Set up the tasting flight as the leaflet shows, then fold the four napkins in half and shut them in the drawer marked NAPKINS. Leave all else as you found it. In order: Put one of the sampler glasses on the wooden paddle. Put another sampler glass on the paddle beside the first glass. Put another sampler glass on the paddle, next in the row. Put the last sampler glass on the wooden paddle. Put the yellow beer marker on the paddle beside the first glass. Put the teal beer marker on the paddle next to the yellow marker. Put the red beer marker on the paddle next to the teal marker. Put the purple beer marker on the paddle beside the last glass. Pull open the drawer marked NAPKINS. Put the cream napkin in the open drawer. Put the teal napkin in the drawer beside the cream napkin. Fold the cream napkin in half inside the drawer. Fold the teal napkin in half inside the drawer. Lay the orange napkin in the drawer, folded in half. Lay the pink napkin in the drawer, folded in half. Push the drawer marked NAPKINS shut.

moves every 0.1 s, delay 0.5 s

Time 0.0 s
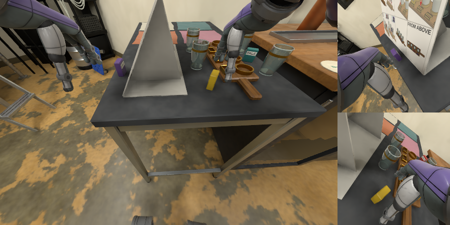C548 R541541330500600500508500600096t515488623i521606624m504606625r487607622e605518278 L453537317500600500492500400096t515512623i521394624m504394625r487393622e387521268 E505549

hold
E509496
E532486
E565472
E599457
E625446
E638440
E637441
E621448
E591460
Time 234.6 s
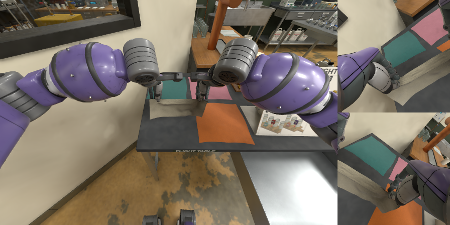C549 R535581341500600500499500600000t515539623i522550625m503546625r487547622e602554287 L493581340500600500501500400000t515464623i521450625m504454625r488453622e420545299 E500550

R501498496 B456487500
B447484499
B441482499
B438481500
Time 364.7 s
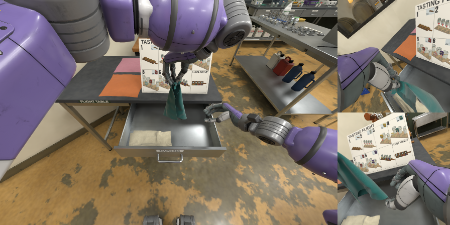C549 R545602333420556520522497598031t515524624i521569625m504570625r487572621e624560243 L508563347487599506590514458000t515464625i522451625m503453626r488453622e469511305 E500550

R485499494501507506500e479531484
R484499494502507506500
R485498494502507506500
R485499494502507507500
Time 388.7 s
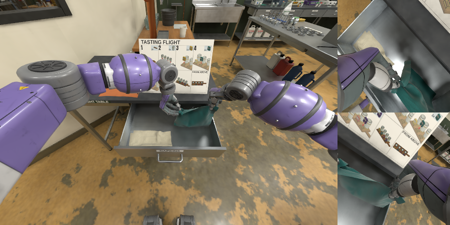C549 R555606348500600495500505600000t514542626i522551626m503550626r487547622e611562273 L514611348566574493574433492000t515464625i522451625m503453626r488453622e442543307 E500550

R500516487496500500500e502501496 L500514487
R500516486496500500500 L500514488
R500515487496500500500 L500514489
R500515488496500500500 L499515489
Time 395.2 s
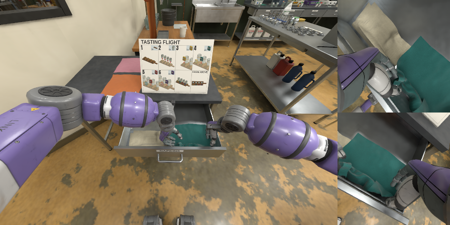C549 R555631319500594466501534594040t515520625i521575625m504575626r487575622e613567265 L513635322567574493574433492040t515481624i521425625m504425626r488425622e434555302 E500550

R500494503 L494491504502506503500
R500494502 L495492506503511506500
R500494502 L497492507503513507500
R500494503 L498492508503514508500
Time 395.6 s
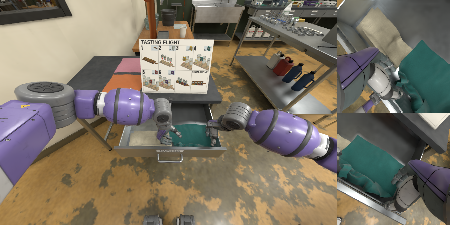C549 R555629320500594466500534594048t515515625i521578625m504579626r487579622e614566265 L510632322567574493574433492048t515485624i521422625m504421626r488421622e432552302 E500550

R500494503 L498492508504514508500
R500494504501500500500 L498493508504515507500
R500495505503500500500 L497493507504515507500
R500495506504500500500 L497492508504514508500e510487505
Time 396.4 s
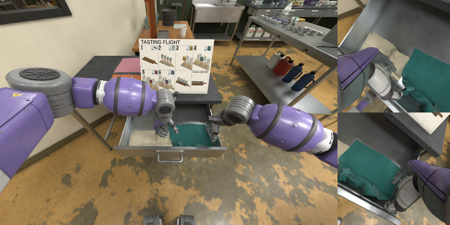C549 R555624322500594467501533594048t515515625i521579625m504579626r487579622e614564267 L506625327549585480576447463048t515485624i521422625m504421626r488421622e435544305 E500550

R499496507505500500500 L500496506504515506500
R500497507505500500500 L502498505505515505500
R499499507505500500500 L505502504506515504500
R500500507505500500500 L507503504506515503500
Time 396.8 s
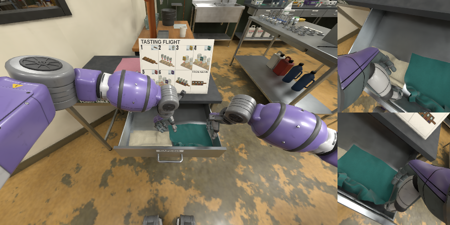C549 R555621325500596473500527596048t515515625i521579625m504579626r487579622e614564266 L504622330537590477573457447048t515485624i521422625m504421626r488421622e439539306 E500550

R499503506504500500500 L507505503506514503500e509497501
R500505506504500500500 L507505504507514503500
R499506506504500500500 L508505504507515503500e504504500
R500507506504500500500 L508505503506515502500e499511499
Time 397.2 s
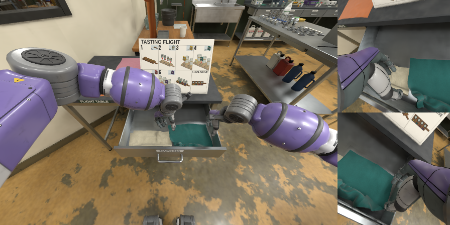C549 R555620329500598481501519598048t515515625i521579625m504579626r487579622e614564266 L504620332522595477562468428048t515485624i521422625m504421626r488421622e442536307 E500550

R500506506504500500500 L507505503506515502500
R500506506504500500500 L507505503507515502500
R500506506504500500500 L507505503507515502500e501507500
R500506507505500500500 L507505503507515503500e498511499
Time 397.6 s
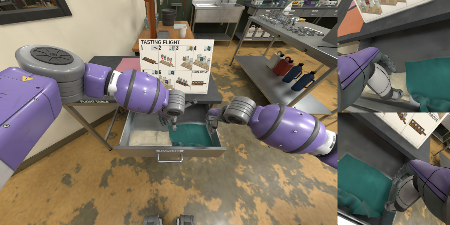C549 R555621332500599486500514599049t515515625i521579625m504579626r487579622e614565266 L506622334514597482548477415048t515485624i521422625m504421626r488421622e445536308 E500550

R499506506504500500500 L507505503506515503500e499510499
R499506506504500500500 L507505503506515502500e498510498
R500506505503500500500 L505504503505512502500e496510498
R500504504503500500500 L503503502504508501500e496509498
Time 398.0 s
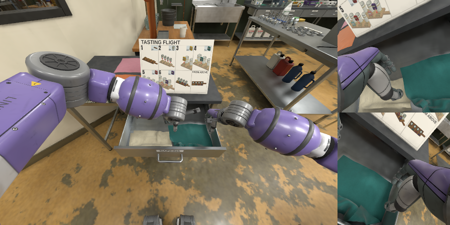C549 R555624334500600492500508600049t515515625i521579625m504579626r487579622e613567265 L509625336507599488529486405048t515485624i521422625m504421626r488421622e446539308 E500550

L502502501503505500500
hold
L500500500500500500500
hold
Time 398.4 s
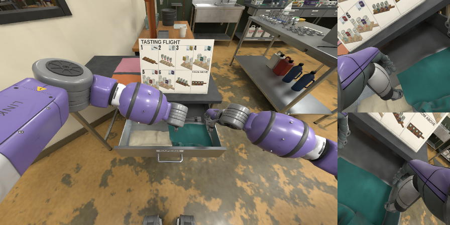C549 R555627337500600498500502600049t515515625i521579625m504579626r487579622e612569265 L512627338501600497505497400048t515485624i521422625m504421626r488421622e445544307 E500550

hold
R500506503 L500506502
R500512507500499500500 L500512505500499500500
R500520511e493505505 L500520509501499500500
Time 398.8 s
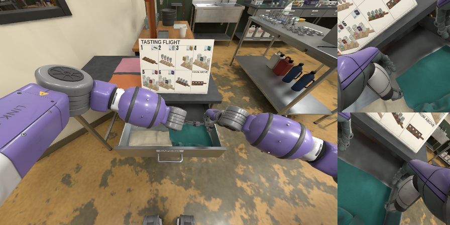C549 R555627338500600500500500600049t515515625i521579625m504579626r487579622e612569265 L512627338500600500499500400048t515485624i521422625m504421626r488421622e445545307 E500550

R500524513501499500500e491507506 L500524512501499500500
R501526515501499500500 L499528513501499500500e505525494
R500527515501498500500 L499529512501498500500e504529492
R500525514 L498526512
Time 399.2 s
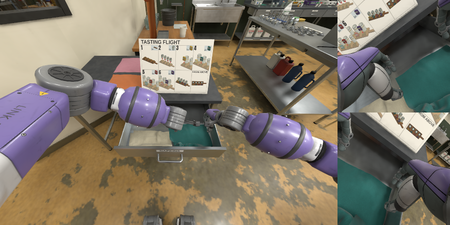C549 R555629339500600500500500600049t515515625i521579625m504579626r487579622e611570265 L512629339500600500500500400048t515485624i521422625m504421626r488421622e445547307 E500550

R500525512502499500500 L499524511501499500500
R501520508 L499519507501499500500
R501515504 L500515502
R500511502 L500511500
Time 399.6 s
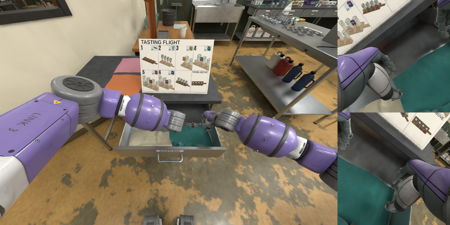C549 R555638344500600500499500600049t515515625i521579625m504579626r487579622e608573267 L512638343500600501501501400048t515485624i521422625m504421626r488421622e447553305 E500550

R500510500 L500510500
R500508500 L500508500
R500506500 L500505500
R500504500 L500503500
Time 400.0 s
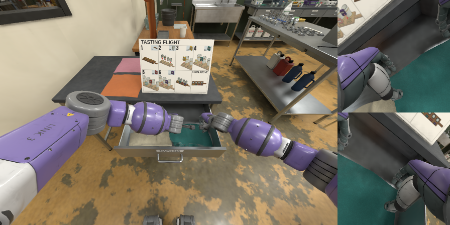C549 R555648349500600502497498600049t515515625i521579625m504579626r487579622e603578269 L512648347500600502503502400048t515485624i521422625m504421626r488421622e451562302 E500550

R500503500 L500503500
R500502500 L500503500
R500503500
hold
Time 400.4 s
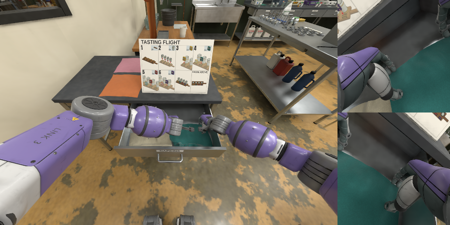C549 R555652349500600502497498600049t515515625i521579625m504579626r487579622e602579269 L512652347500600502503502400048t515485624i521422625m504421626r488421622e452564302 E500550

Lm501500500
Lt501500501
Rt501501499
Rt501505500i500497500m500496500r500497500 L500502500t501497501i500503500m500503500r500503500
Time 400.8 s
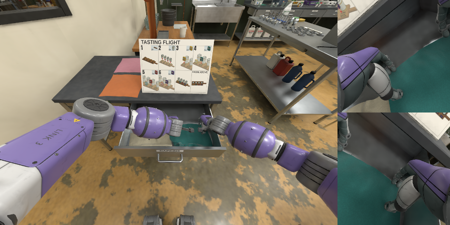C549 R555653350500600502497498600049t515515625i521579625m504579626r487579622e601579269 L512653348500600502503502400048t515485624i521422625m504421625r488421622e452565301 E500550

Rt500507500i500495500m500494499r500495500 Lt500495500i500505500m500505500r500505500
Rt500505500i500495500m500494499r500495500 L500502500m500505500r500505500
Rt500505500i500495500m500494500r500495500 Lt501495500i500505500m500505500r500506500
Rt500504500i500495500m500495500r500495500 Lt501495500i500505500m500505500r500506500
Ri500495500m500495500r500495500 Lt501495500m500505500r500506500
Rt500504500i500495500m500495500r500495500 Lt501494500i500505500m500505500r500506500
Rt501504500i500495500m500495500r500495500 Lt501494500i500504500m500505500r500506500
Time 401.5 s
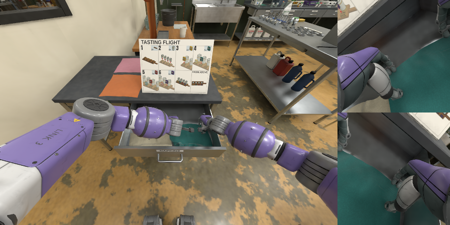C549 R555653350500600502497498600042t515518624i521575625m504574625r487575622e601579269 L512653347500600502503502400043t514484625i521425625m504425625r488425622e452565302 E500550

Rt501504500i500495500m500495500r500495500 Lt500493500i500505500m500505500r500506500
Rt500504500i500495500m500495500r500494500 Lt500493499i500505500m500505500r500506500
Rt500504500i500495500m500495500r500494500 Lt500492499i500505500m500505500r500506500
Rt500505500i500495500m500495500r500494500 Lt500493499i500505500m500505500r500506500
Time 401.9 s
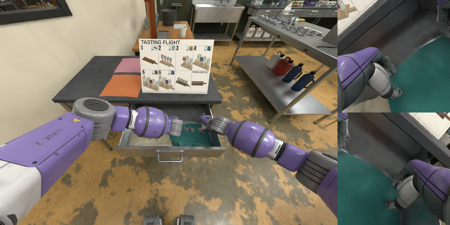C549 R555653350500600502497498600033t514521624i521570625m504569625r487570622e601579269 L512653347500600502503502400036t514481625i521430625m504430625r488431622e452565302 E500550

Rt500505500i500494500m500495500r500494500 Li500505500m500505500r500506499
Rt500505500i500494500m500495500r500494500 Lt500495500i500505500m500505500r500506499
Rt500505500i500494500m500495500r500494500 Lt500495500i500505500m500505500r500506500
Rt500505500i500494500m500494500r500494500 Lt500495500i500505500m500505500
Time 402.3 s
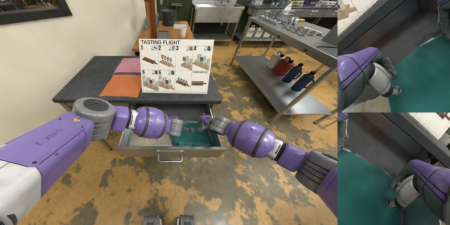C549 R555653350500600502497498600022t515525624i521563626m504562625r487563622e601579269 L512653347500600502503502400024t515476625i521437625m504437625r488439622e452565302 E500550

Rt500505500i500494499m500494499r500494500 Lt501494500i500505500m500505500r500505500
Rt500505500i500493499m500494500r500494500 Lt501494500i500506500m500505500r500504500
Rt500505500m500495500 Lt501493500i500506500m500506500
Rt500505500 Lt500493500i500506499
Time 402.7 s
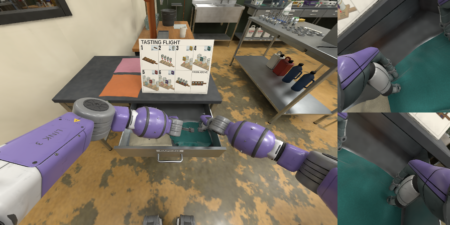C549 R555653350500600502497498600012t515530624i521557626m504556626r487556622e601580269 L512653347500600502503502400014t515471624i521442625m504443626r488446621e452565301 E500550

Rt501505500 Lt500492500
Rt501506500 Lt500491499
Rt501507500 Lt501491498m500503499
Rt501507499 Lt501487496i499507498m500505498
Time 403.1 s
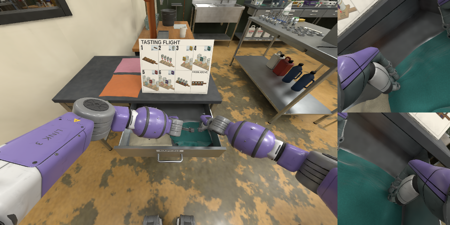C549 R555653350500600502497498600000t515536624i521550625m504549625r487549622e601580269 L512653347500600502503502400004t515467625i521448626m504449626r488452622e452565302 E500550

Rt501507499i500499500 Lt501484494i499509497m500505497
Rt501508497i500496498m501498498 Lm500505497
Rt501512495i499492497m501496497
Rt502513495i499492497m501496498
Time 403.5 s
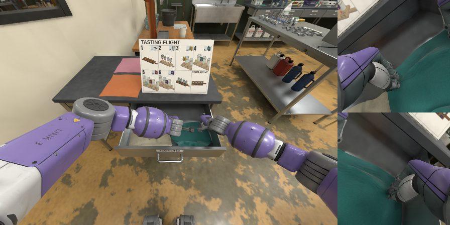C549 R555653350500600503497497600000t514539625i521549625m503547626r487547622e601580269 L512653348500600502503502400000t515465626i521450625m504451627r488453622e452565302 E500550

hold
Rt502513496
hold
hold
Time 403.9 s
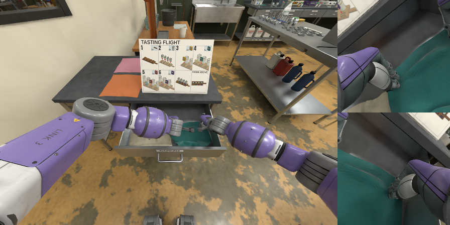C549 R555653350500600503497497600000t515541626i521551626m503548626r487547622e601579269 L512653348500600502503502400000t515465626i521451625m504452626r488453622e452565302 E500550

hold
hold
hold
hold
hold
hold
R501503499
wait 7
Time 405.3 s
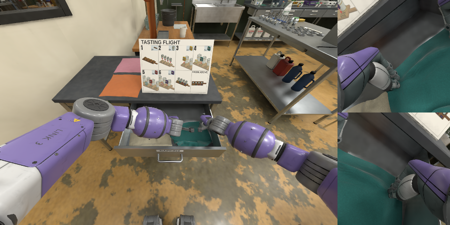C549 R555653349500600503497497600000t514542625i521549625m504547626r487547622e601580269 L512653348500600502503502400000t515465626i522451625m504453626r488453622e452565302 E500550

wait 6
R501502500t502511496i499494498m500497498r500501500 L499502500t501484495i499507497m501503498r500499500
R501501500t501500499i500505501m500508501r500509501 L499501500t501494497i500497500m500494500r499491501
R501499500t501481500i500522502m499521501r499526502 L499500500t500511500i500481502m500477502r499476502
R501497500t501474500i502532500m500531501r499531501 L500499501t500522500i500473501m500468502r499470500
R500496501t500471500i500529499m500531500r500526499 L500497501t500522500i499475500m500475500r501478499
R500496501t500482499m501518498r501514498 L500497500i499485498m501483497e500495502
R500497502r501507498 L500497500500501500500m500495497r501496499
R500498503m500501499 L500498500500502500500m500499499
R500499504 L500499500500503500500i500499500m500502500
R500499504 L500499500500503500500m500502501r500499500
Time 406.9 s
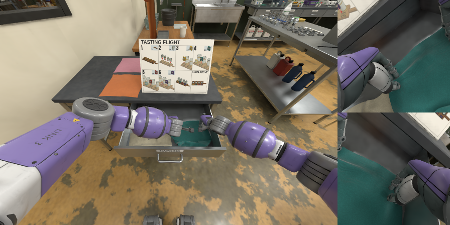C549 R555652349500600502497498600023t515528625i522566627m503566627r486569624e602579269 L512652347500600502503502400023t515472625i522436627m504434627r486432624e452565301 E500550

R500499505 L500499500500503500500
R500499505 L500499500500502500500
R500499505 L500499500500502500500
R500499504 L500499500500503500500
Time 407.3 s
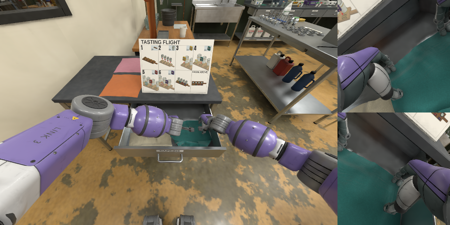C549 R555651350500600502497498600058t515510624i521583626m504583625r487584621e601579269 L512651347500600502501502400050t515485624i521421625m504419625r488421622e451563302 E500550

R500499504 L500500500500503500500
R500500504 L500500500500503500500
R499500503 L500499500
R499500502 L500499500500501500500
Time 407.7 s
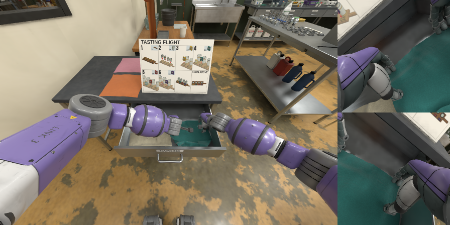C549 R555650352500600502497498600058t515510624i521583626m504583625r487584621e601579270 L512651347500600502498502400050t515486624i521420625m504420625r488420622e450563302 E500550

R500499501
hold
hold
hold
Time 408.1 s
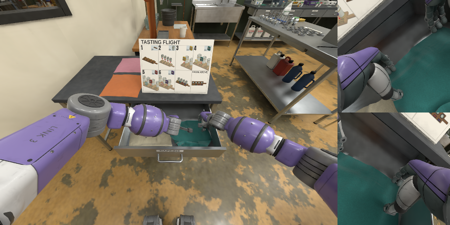C549 R555650354500600502497498600058t515510624i521583626m504583625r487584621e600578271 L512651347500600502494502400050t515486624i521420625m504421626r488420622e450562302 E500550

hold
R500501500t500496500i500505499m500504500r500505500 L500500501500499500500t500506500i500495500m500494500r500494500
R500501501 L500501502500497500500t500508500i500492500m500492500r500491500
R499502501i500504500m500504500 L500501503499495500500
R499502501499501500500 L501501503499493500500t500504500
R500502501 L501501504500493500500r500499500
R500502501500501500500 L500502503500494500500
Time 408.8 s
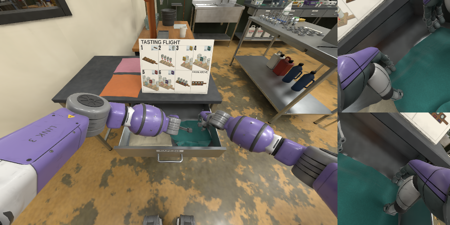C549 R555650354500600502497498600059t515510624i521583626m504583625r487584621e600578272 L512650347500600502493502400050t515486624i521420625m504420626r488420622e449562302 E500550

R500503500 L500503502
R500503500 L500503501
R500503500 L500503500
R499503500 L500503500
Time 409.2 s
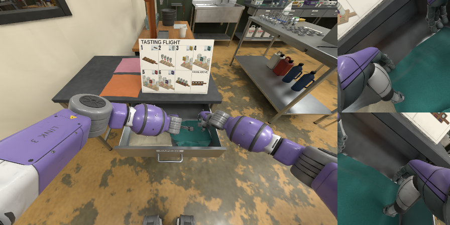C549 R555650355500600502498498600067t515506624i521588625m504588625r487589621e599579272 L512651348500600501500501400065t515493624i521413625m504413625r488412622e451563302 E500550

R499504500 L500503500
R500504500 L500503500
L500503500
hold
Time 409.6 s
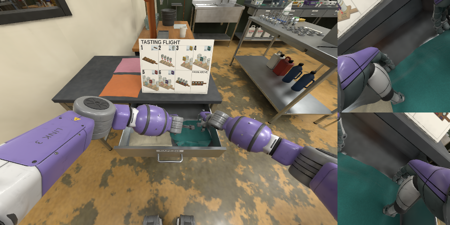C549 R555651355500600502499498600067t515506624i521588626m504588625r487589621e599579272 L512652349500600501505501400066t515494624i521413625m504413625r488411622e453564302 E500550

R500502500 Lm500499500
hold
hold
hold
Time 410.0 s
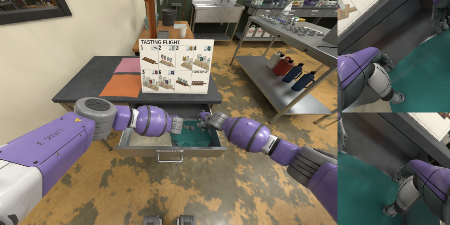C549 R554653355500600502498498600067t515506624i521588626m504588625r487589621e598580272 L512653349500600501505501400066t515494624i521413625m504413625r488411622e453565301 E500550

Rt500507500i500496499m500495500r500495500 Lt500495500i500506500m500505500r500505500
hold
Ri500495500m500495500r500495500 Li500506500m500505500r500505500
Rt500505500i500494500m500495500r500495500 Lt501495500i500505500m500505500r500505500
Rt500505500m500495500r500495500 Li500505500m500505500r500505500
Ri500495500m500495500r500495500 Lt500495500i500505500m500505500r500505500
Rt500504500i500495500m500495500r500495500 Lt500495500i500505500m500505500r500505500
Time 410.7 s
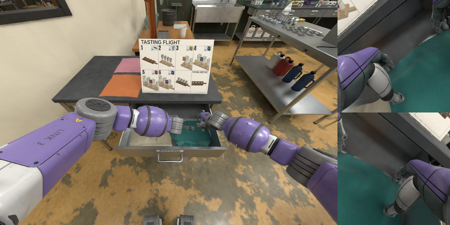C549 R554653355500600502499498600066t515506624i521587625m504587625r487588621e598580273 L512653350500600501505501400065t515494624i521414625m504413625r488412622e453565301 E500550

Rt500504500m500495500r500495500 Li500504500m500505500r500505500
Rt500505500i500496500m500495500r500495500 Lt500495500i500504500m500505500r500505500
Ri500496500m500495500r500495500 Li500504500m500505500r500505500
Rt501504500i500496500m500495500r500495500 Lt500495500i500504500m500505500r500505500
